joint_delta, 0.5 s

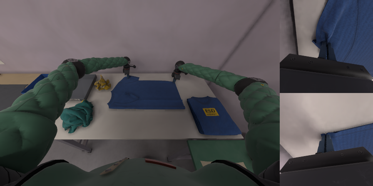R joints 70 42 -87 70 -101 74 -61, 920 -380 15, 1 0 -100, -100 0 -1, 3. L joints 80 18 -106 53 93 -68 -55, 998 138 14, 0 0 -100, -100 0 0, 5. Torso joints 766. Base. Head 0 49. Camera 145 -2 722, 65 0 -76, 0 -100 0

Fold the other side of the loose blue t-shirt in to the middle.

R500513501524490490513501 L512521498547483508530502 B500500500
